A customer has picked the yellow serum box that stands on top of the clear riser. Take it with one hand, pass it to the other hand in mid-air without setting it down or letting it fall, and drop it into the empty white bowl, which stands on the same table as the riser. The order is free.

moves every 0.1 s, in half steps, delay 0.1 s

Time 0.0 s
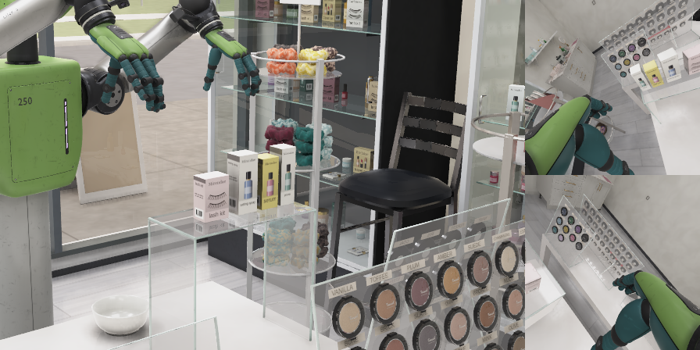C514 R446560625500600501589500454096t515488623i521606624m504606625r487607622l472604602e353555618 L481572746500600500411500546096t515512623i521394624m504394625r487393622l472396602e449538843

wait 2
Li501500500r500511501l500502501
Li502500500m501500500r500542494l502524507
Lm502500500r502564467l506554496
Lr503552448l507562468
Li501500500r502525456l504538454
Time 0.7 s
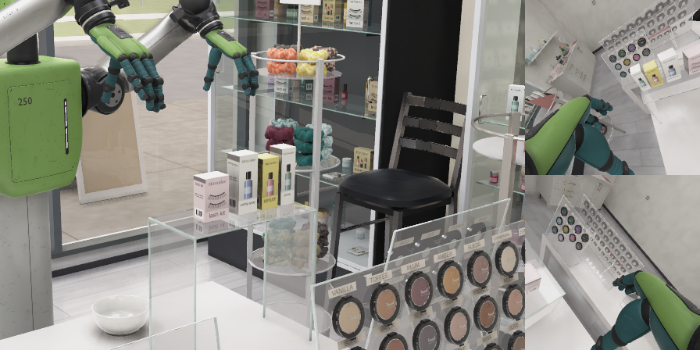C514 R446560625500600501589500454096t515488623i521606624m504606625r487607622l472604602e353555618 L481572746500600500411500546096t515512623i523395624m505394625r488436614l474422609e449538843

Ll502512463
Lr500500495l500500484
Li500502501r500499495l501500494
L505502485500502500500t500494501i500509501m500506500
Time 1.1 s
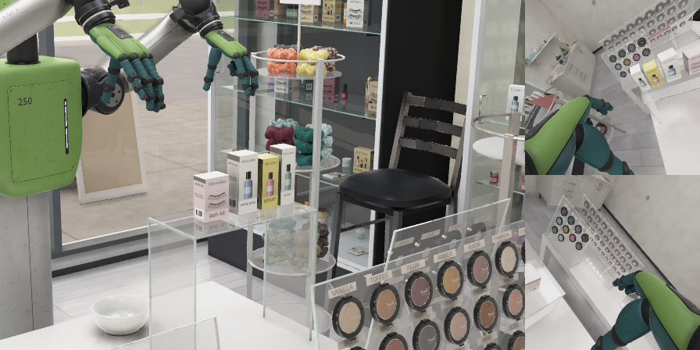C514 R446560625500600501589500454096t515488623i521606624m504606625r487607622l472604602e353555618 L481572746500600500411500546096t515512623i524395624m506394625r490461571l478461563e449538843

L514504462500504500500t500489501i500514501m500512500
L521508441500504500500t500489501i500512500m500512500
L527508425500506500500t500494500i500503499m500510500
L532510414500508500500t500494500i500502500
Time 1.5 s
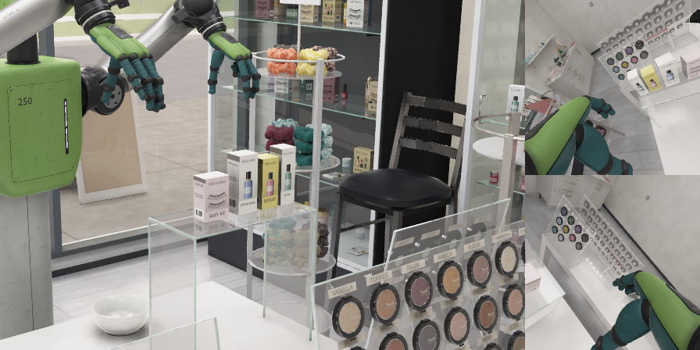C514 R446560625500600501589500454096t515488623i521606624m504606625r487607622l472604602e353555618 L483572739500600500412499548081t515502624i524408626m506404625r490460567l479461559e451532836

L536514405499510498500t500493501i500503500
L536516402499512498500t501481500i500510500m500507499r500500497l500499498
L536516405499512498500t500495500i500502500m500503500r500500499l500499500e536492412
L536516405497512499500t500504499i500497500m500499500l500500501e551518417
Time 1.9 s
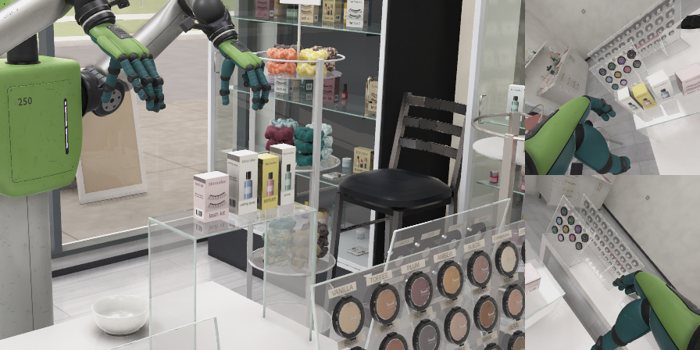C514 R446560625500600501589500454096t515488623i521606624m504606625r487607622l472604602e353555618 L490575718500600501416499555066t515493625i523413625m506411625r490460566l479461559e456524817

L539520406497512499500i500495500r500500501e557536420
L539526406499516498500e547534419
L537530407499520498500t500502500e535528418
L528532427499522498500
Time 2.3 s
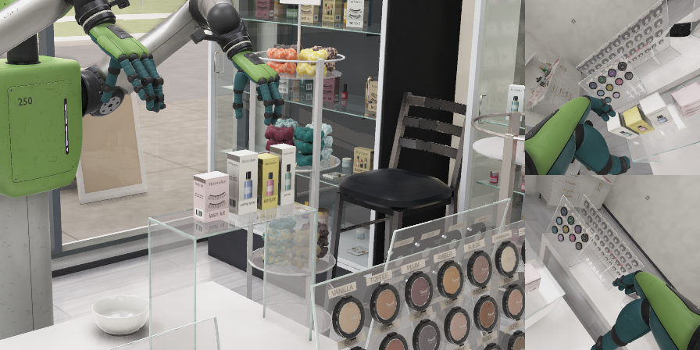C514 R446560625500600501589500454096t515488623i521606624m504606625r487607622l472604602e353555618 L498580697500600501423499563071t515496624i524410625m506410625r490460566l479461560e466529798

L517532456497522499500
L509522480497516499500
hold
L502500499
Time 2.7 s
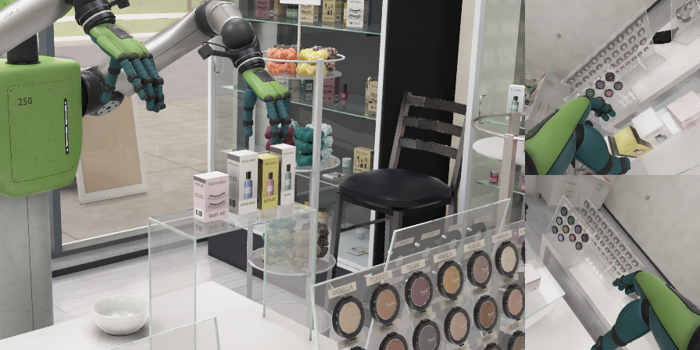C514 R446560625500600501589500454096t515488623i521606624m504606625r487607622l472604602e353555618 L502586686500600500433500574072t515497624i524410625m506410625r490460566l479461560e471534789

hold
Lt500498500i500501500m500501500
L498508501t500494500i500505500m500505500
L497522499
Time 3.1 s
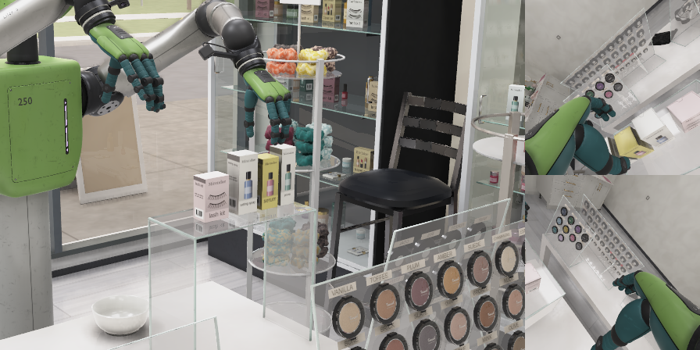C514 R446560625500600501589500454096t515488623i521606624m504606625r487607622l472604602e353555618 L502586686500600500433500575070t515496624i524411625m506410625r490460566l479461560e471534789

L498538497t500494500i500505500m500505500
L499550496t500495500i500505500m500505500
L499548498t500495500i500505500m500505500
L498536501t500496500i500505500m500505500
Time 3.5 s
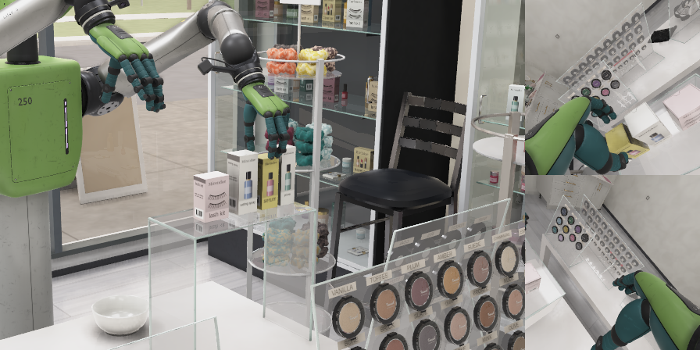C514 R446560625500600501589500454096t515488623i521606624m504606625r487607622l472604602e353555618 L502595685500600500433500575056t515489624i524418625m506417625r490460566l479461560e472536788

L501524502t500496500i500505500m500505500
L500516500t500496500i500505500m500505500
L500508500t500496500i500505500m500505500
Lt500496500i500505500m501505500
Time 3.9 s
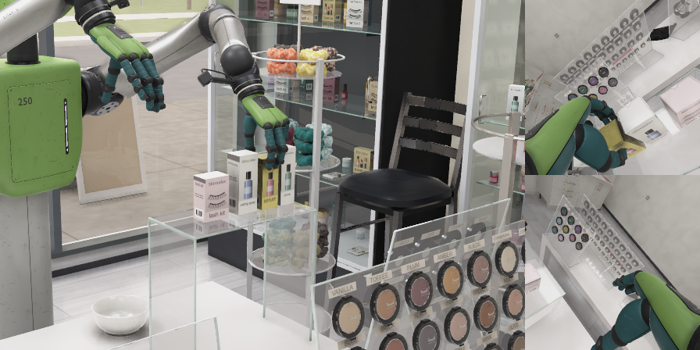C514 R446560625500600501589500454096t515488623i521606624m504606625r487607622l472604602e353555618 L502600685500600500433500574045t515484624i523424625m506423625r490460566l479461560e473537788

L500500500t500496500i500505500m501505500
Lt500496500i500505500m500505500
Lt500496500i500505500m500505500
Li500502499m500502499
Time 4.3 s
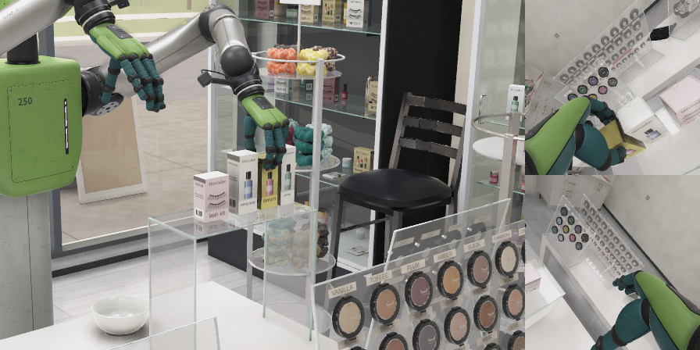C514 R446560625500600501589500454096t515488623i521606624m504606625r487607622l472604602e353555618 L502600685500600500433500574038t515481624i524429626m506428625r490460566l479461560e473537788

Lt501487498i499505499m500505498r500499498l500500498
Lt501479495i499508498m499508497r500500497l501500497
Lt502478495i499509498m499509497
Lt501478495i499512498m499511497r500500497l501499497
Lr500500497
